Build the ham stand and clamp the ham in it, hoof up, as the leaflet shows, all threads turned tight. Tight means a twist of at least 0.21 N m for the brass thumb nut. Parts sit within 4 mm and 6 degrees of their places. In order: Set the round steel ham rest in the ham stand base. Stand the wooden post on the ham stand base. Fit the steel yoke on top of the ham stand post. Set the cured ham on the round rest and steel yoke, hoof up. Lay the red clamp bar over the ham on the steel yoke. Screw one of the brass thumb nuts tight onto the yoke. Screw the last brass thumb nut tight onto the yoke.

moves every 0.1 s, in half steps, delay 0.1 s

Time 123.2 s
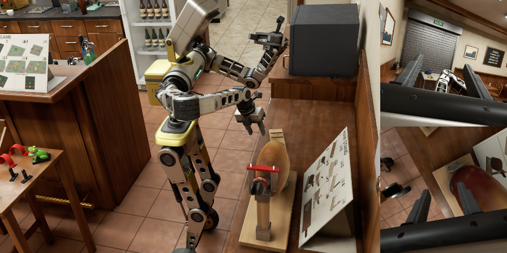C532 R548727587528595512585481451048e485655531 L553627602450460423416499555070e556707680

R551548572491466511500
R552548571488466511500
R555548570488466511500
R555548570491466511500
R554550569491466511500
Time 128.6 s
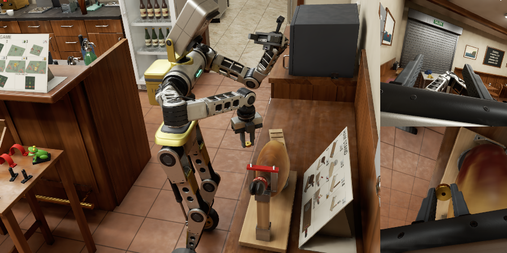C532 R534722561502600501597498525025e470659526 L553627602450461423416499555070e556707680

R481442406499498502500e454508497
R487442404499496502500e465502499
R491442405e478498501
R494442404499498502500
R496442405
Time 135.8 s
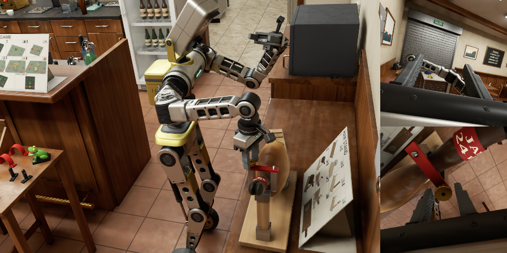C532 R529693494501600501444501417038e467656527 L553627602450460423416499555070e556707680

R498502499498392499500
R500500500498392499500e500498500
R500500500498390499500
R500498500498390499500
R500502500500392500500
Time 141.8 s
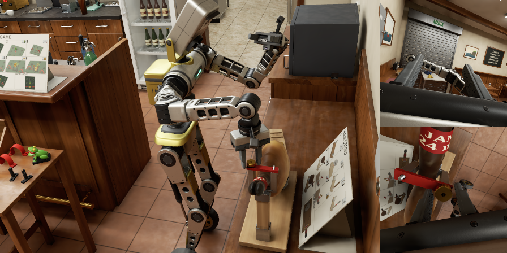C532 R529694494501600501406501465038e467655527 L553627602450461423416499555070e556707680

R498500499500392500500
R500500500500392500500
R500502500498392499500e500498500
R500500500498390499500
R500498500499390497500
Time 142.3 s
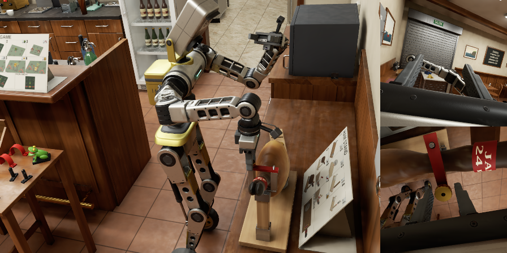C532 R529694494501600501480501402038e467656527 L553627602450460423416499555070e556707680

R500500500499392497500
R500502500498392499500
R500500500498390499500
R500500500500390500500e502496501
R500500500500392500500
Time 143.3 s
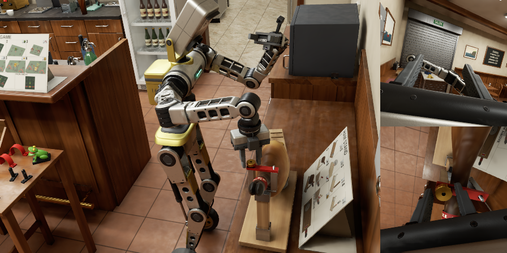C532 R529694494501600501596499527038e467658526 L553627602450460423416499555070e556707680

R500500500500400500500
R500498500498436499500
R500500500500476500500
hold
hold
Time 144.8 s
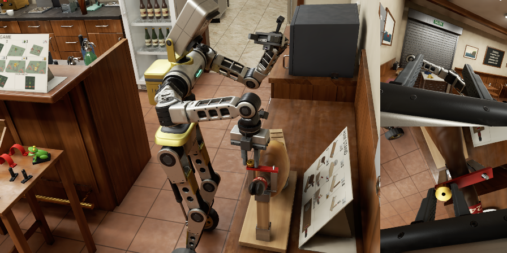C532 R529694494501600501586500449027e467657526 L553627602450460423416499555070e556707680

R500502500502606501500e499494502
R500502500500606500500
R500502500500606500500
R500502500502606501500
R501502498502606501500
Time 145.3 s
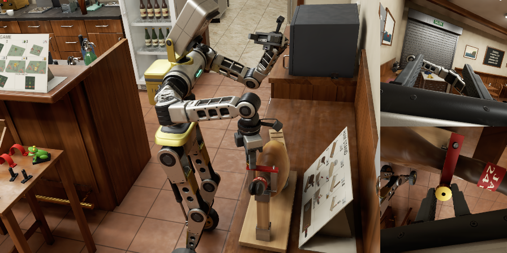C532 R529694494501600501505501400027e467656526 L553627602450460423416499555070e556707680

R500502500502604501500e499494502
R500502500500604500500
R500502500500606500500
R500502500502606501500
R501502498502606501500
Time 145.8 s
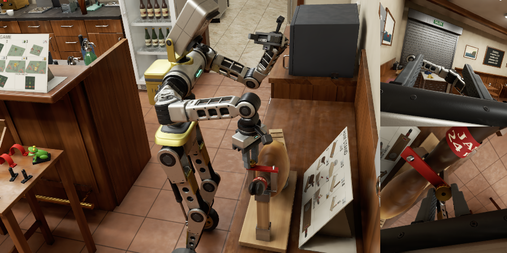C532 R529694494501600501420501440027e467656527 L553627602450460423416499555070e556707680

R501502498502606501500e498494503
R500502500502606501500
R500502500502606501500
R500502500500604500500
R500502500500604500500
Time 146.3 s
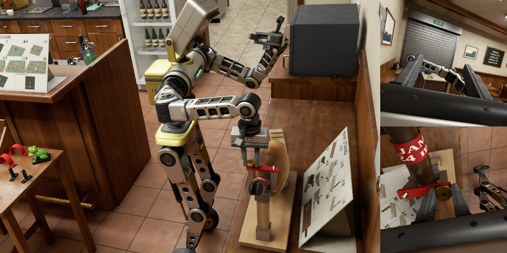C532 R529694494500600501406500534027e467655527 L553627602450460423416499555070e556707680

R501502498502606501500e501494503
R501502498502606501500
R500502500500606500500
R500502500500606500500
R500502500500590500511
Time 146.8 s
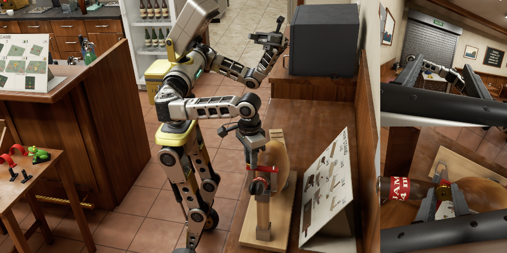C532 R529694494501600501476499597027e467654527 L553627602450460423416499555070e556707680

R501502498500516500500
R501500498500438500500e501496503
R500498500498398499500
R500498500499390497500
R500500500498392499500
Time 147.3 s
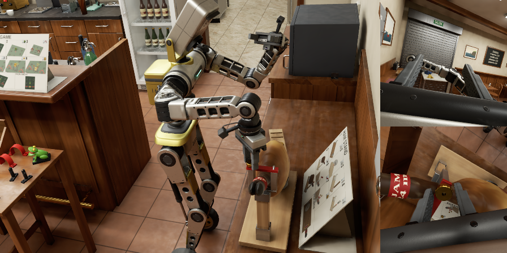C532 R529694494501600501452500588038e467654527 L553627602450460423416499555070e556707680

R500500500498392499500
R500500500498390499500
R500500500498390499500e500498500
R500500500500392500500
R500500500498392499500
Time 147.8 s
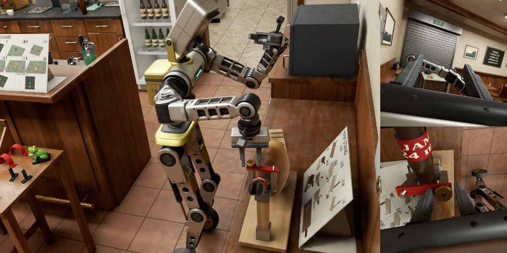C532 R529694494501600501400501505038e467655527 L553627602450460423416499555070e556707680

R500502500498390499500
R500500500498390499500
R500500500500392500500
R498500499500392500500e502498501
R500500500499392497500
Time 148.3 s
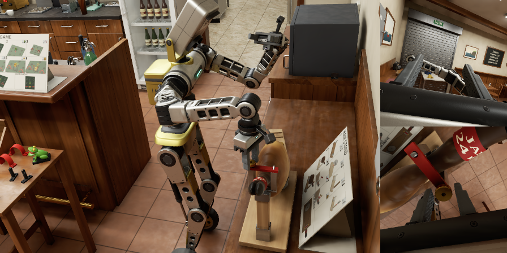C532 R529694494500600501443501418038e467656526 L553627602450460423416499555070e556707680

R500498500499390497500
R500500500498390499500
R500500500498392499500
R500500500498392499500e500498500
R500500500500390500500
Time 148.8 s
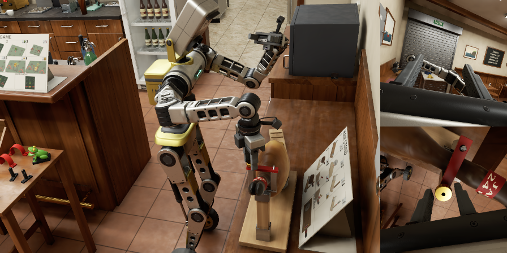C532 R529694494501600501540500408038e467657526 L553627602450460423416499555070e556707680

R502500501500390500500
R500502500498392499500
R500500500498392499500
R498500499498392499500e501500498
R500500500500390500500
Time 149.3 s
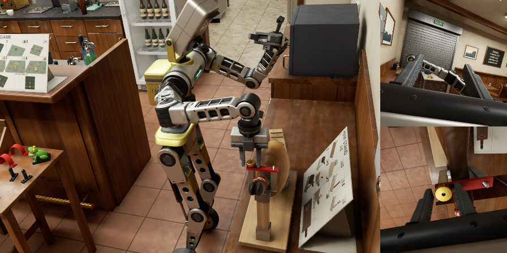C532 R529694494501600501599499486038e467658526 L553627602450461423416499555070e556707680

R500500500500390500500
R500500500498392499500
R500500500499400497500e497496501
R500500500500436500500
R500498500500476500500
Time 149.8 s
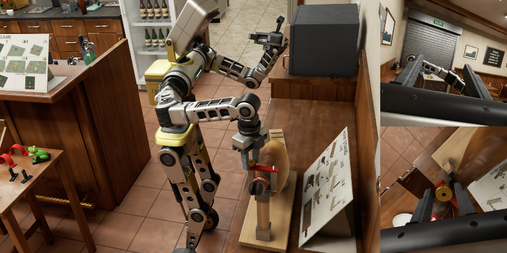C532 R529694494501600501569498573038e467658526 L553627602450460423416499555070e556707680

hold
hold
R500500500500546500462
R500500500502592501500
R500500500502610501500
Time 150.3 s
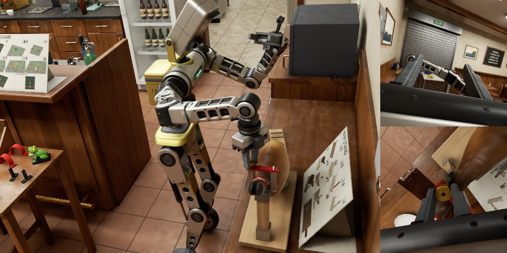C532 R529694494501600501581499559027e467657526 L553627602450460423416499555070e556707680

R500500500502606501500
R500502500500582500500
R500502500500560500500
R500502500500570500500e497494501
R500502500502592501500
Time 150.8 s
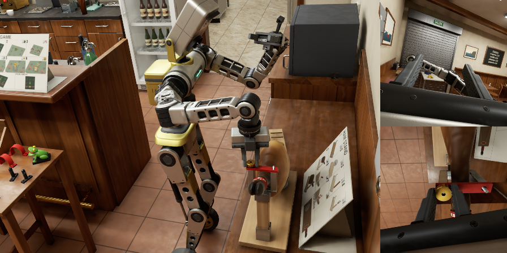C532 R529694494501600501599499484027e467658526 L553627602450460423416499555070e556707680

R500502500502602501500
R500502500500604500500
R500502500500606500500
R501502498502606501500e498494503
R501502498502606501500
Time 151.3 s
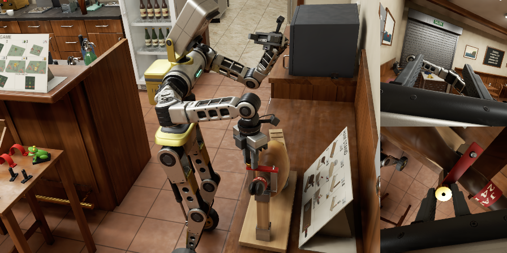C532 R529694494501600501543501410027e467657526 L553627602450460423416499555070e556707680

R500502500500606500500
R500502500500606500500
R500502500500604500500
R501502498502604501500
R501502498502606501500e501492503
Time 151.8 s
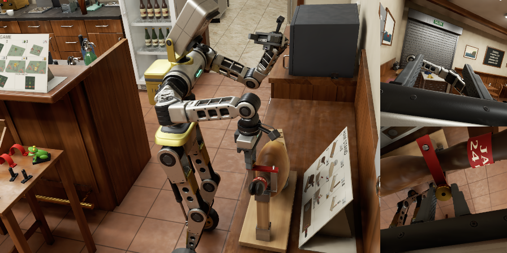C532 R529694494501600501449501414027e467656526 L553627602450460423416499555070e556707680

R500502500502606501500
R500502500502606501500
R500502500502606501500
R500502500502606501500
R500502500502606501500
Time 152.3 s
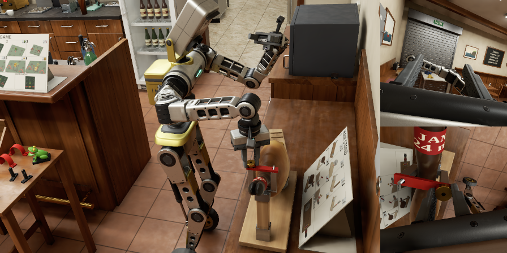C532 R529694494501600501400501495027e467655527 L553627602450460423416499555070e556707680

R500502500500604500500e497494501
R500502500500604500500
R501502498502606501500
R501502498502606501500
R500502500500606500500
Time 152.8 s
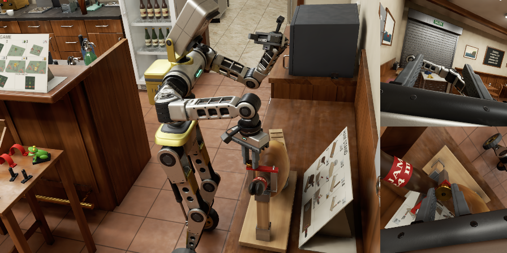C532 R529694494501600501440499580027e467655527 L553627602450460423416499555070e556707680

R500502500500606500500e496492502
R501502498500590500511
R501500498500516500500
R501500498500438500500
R500500500498398499500
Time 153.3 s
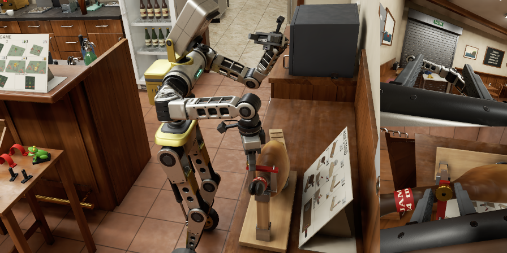C532 R529694494501600501490499599038e467654527 L553627602450460423416499555070e556707680

R499500502498390499500
R500500500498390499500
R500500500498392499500
R500500500498392499500e501500498
R500500500500392500500
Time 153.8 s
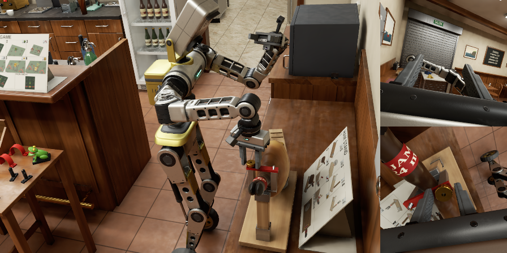C532 R529694494501600501410500544038e466656527 L553627602450460423416499555070e556707680

R500498500501390498500
R500500500499390497500
R500500500498392499500e497498501
R500500500498392499500
R502500501498390499500
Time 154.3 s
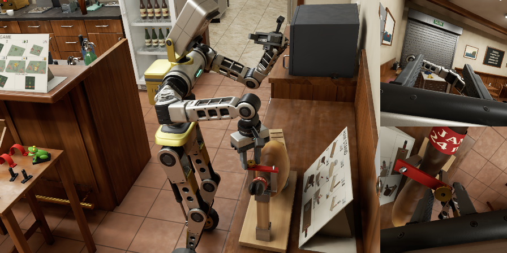C532 R529694494501600501415501447038e466656527 L553627602450460423416499555070e556707680

R500502500498390499500
R500500500498392499500
R500500500500392500500
R500500500500392500500e501496503
R501500498499390497500
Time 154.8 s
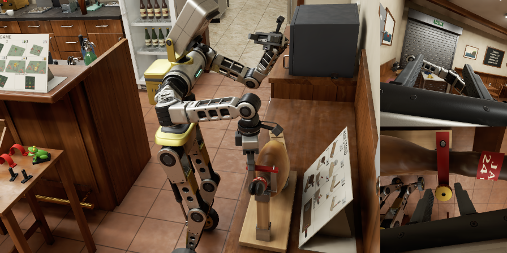C532 R529694494500600501501501400038e467657526 L553627602450460423416499555070e556707680

R500498500499390497500
R498500499498392499500
R500500500498392499500
R500500500498390499500
R500500500498390499500e503496499
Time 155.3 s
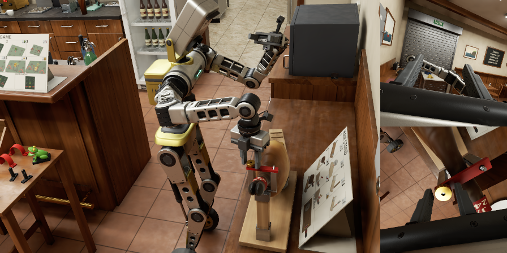C532 R529694494501600501585499448038e467657526 L553627602450460423416499555070e556707680

R500500500500392500500
R500500500498392499500
R500502500498392499500
R500500500498390499500
R500500500500398500500
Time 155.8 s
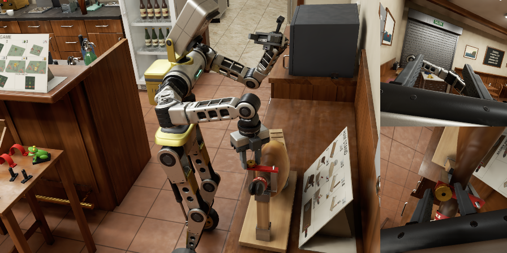C532 R529694494501600501589499545038e467658526 L553627602450460423416499555070e556707680

R500500500500436500500
hold
hold
R500500500500500500500
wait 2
R500500500500546500462e499492502
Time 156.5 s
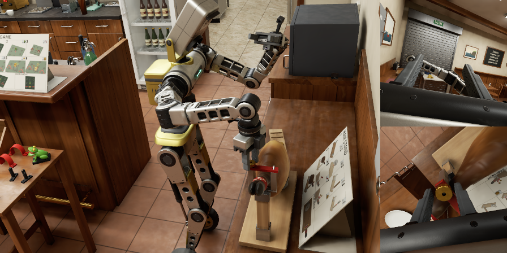C532 R529694494501600501565499576038e467659526 L553627602450460423416499555070e556707680

R500500500502592501500
R500500500502610501500
R500500500502606501500
R500500500500582500500
R500500500500560500500
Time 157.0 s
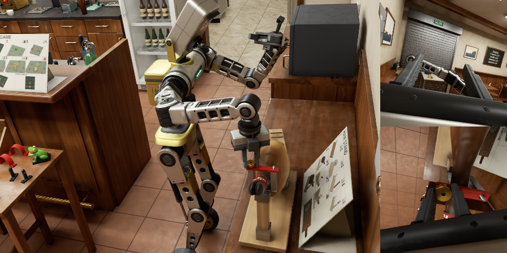C532 R529694494501600501600499505027e467658526 L553627602450460423416499555070e556707680

R500500500500568500500
R500500500500588500500e497492501
R500500500500598500500
R502500501500602500500
R502500501500602500500
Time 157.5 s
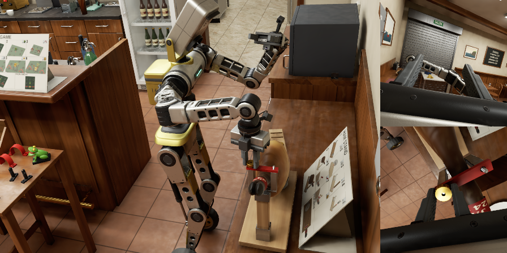C532 R529694494500600501576500435027e467657526 L553627602450460423416499555070e556707680

R500500500500602500500
R500500500500602500500
R500500500500602500500e496494502
R501500498500602500500
R501500498500602500500
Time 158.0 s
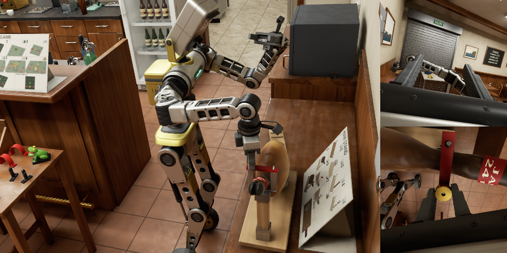C532 R529694494500600501491501400027e467657526 L553627602450461423416499555070e556707680

R500500500500600500500
R500500500500600500500
R500500500500602500500
R500500500500596500500e500492500
R501500498500560500500
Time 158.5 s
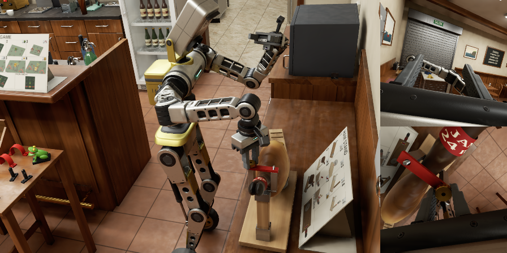C532 R529694494501600501414501448027e467657526 L553627602450460423416499555070e556707680

R501500498500522500500
hold
hold
R500500500500512500500
R500500500500526500500
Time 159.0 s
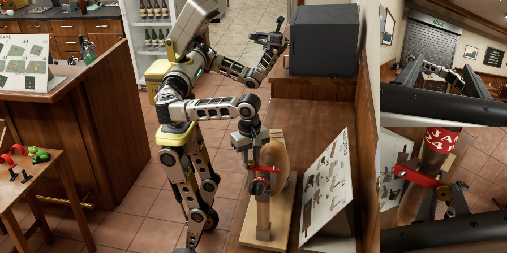C532 R529694494501600501406501466027e467655527 L553627602450460423416499555070e556707680

R500500500500532500500
R500500500500534500500
R500500500500534500500
R500500500500532500500
R500500500500532500500
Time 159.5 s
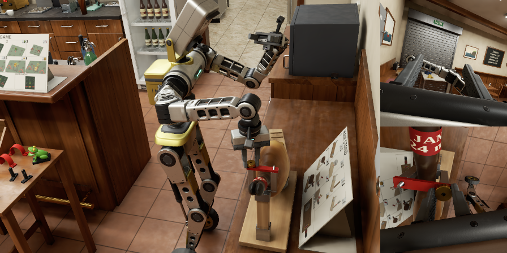C532 R529694494501600501400501495027e467656527 L553627602450460423416499555070e556707680

R498500499500534500500
R498500499500534500500
R500500500500532500500
R500500500500524500500
R500500500500516500500
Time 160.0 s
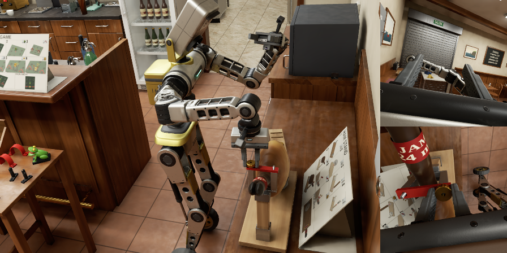C532 R529694494501600501403501524027e466656527 L553627602450460423416499555070e556707680

R500500500500514500500
R500500500500512500500
R500500500500510500500
R500500500500512500500
R500500500500520500500
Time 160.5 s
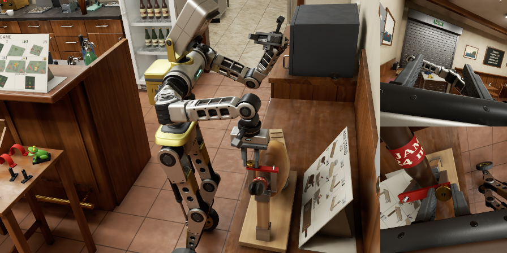C532 R529694494501600501406500535027e466656527 L553627602450460423416499555070e556707680

R500500500500528500500
R500500500500532500500e502492501
R500500500502532501500
R500500500500534500500
R500500500500534500500
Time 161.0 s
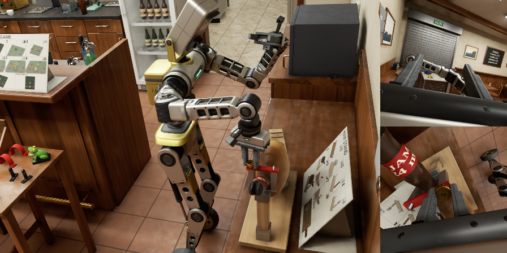C532 R529694494500600501418500558025e467655527 L553627602450460423416499555070e556707680

R500500500500488500500
R500500500500474500500
hold
hold
hold
R500500500500512500500
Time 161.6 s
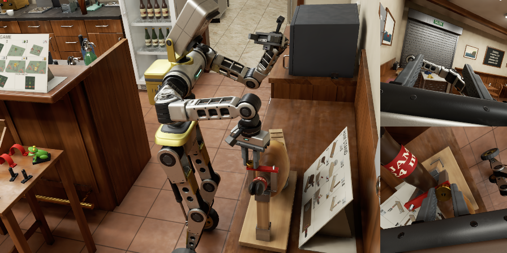C532 R529695494501600501417500556025e467655527 L553627602450460423416499555070e556707680

R500500500500524500500
R500500500500532500500
R500500500500534500500
R500500500500494500500
hold
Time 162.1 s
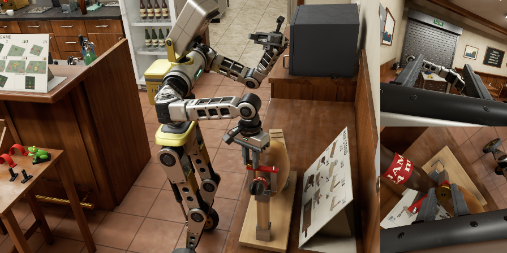C532 R529695494500600501429500571025e467655527 L553627602450460423416499555070e556707680

hold
hold
hold
R500500500500498500513
hold
hold
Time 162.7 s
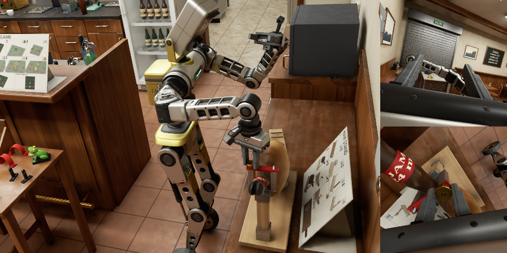C532 R529695494500600501424500566039e467655527 L553627602450460423416499555070e556707680

R500500500
R500498500
R500488500
R500474500
R500454500
R500440500
